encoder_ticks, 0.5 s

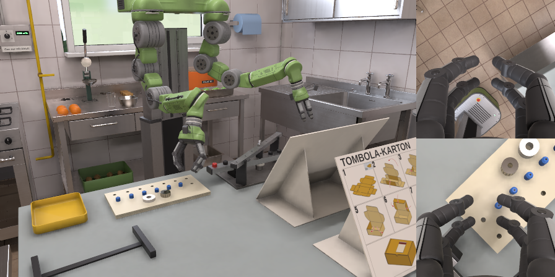R joints 5 -22 60 66 127 102 -73, 522 -331 83, 28 -40 -88, -82 -57 0, 32, tips 18 -24 146, 18 24 146, -18 24 146, -18 -24 147. L joints 23 -24 76 57 137 111 -105, 499 408 139, 25 24 -94, 71 -70 1, 17, tips 18 16 146, 18 -17 147, -18 -16 147, -18 17 147. Torso joints 848. Base. Camera 1433 -992 554, -73 61 -31, 64 77 -1
2108,1794,2727,2802,3489,3205,1213,32,18,-24,146,18,24,146,-18,24,146,-18,-24,147,2309,1775,2918,2700,3606,3311,854,17,18,16,146,18,-17,147,-18,-16,147,-18,17,147,848,0,0,2048

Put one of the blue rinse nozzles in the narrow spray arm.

2171,1798,2681,2803,3544,3111,1212,32,18,-24,146,18,24,147,-18,24,147,-18,-25,147,2309,1775,2918,2700,3605,3310,854,17,18,16,146,18,-17,147,-18,-17,147,-18,17,147,848,0,0,2048
